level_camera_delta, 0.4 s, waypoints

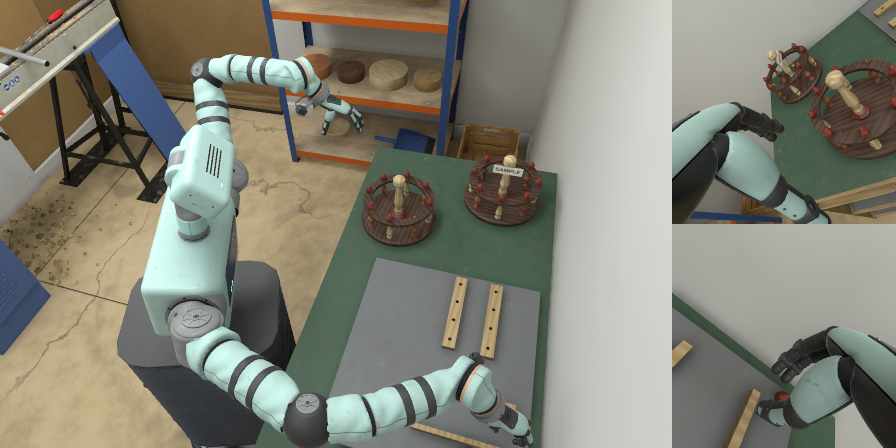R 258 1045 343, 0 100 0, 89 1 -45, 28, tips 13 19 104, 20 60 106, 6 60 105. L -52 867 1107, 0 100 0, -100 0 -3, 81, tips 13 10 103, 18 -89 104, 3 -90 105. Base. Camera 2014, -6 75 66, 100 8 0

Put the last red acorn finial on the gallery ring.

R523532438500502499501t500500500 L500500500 B500500500
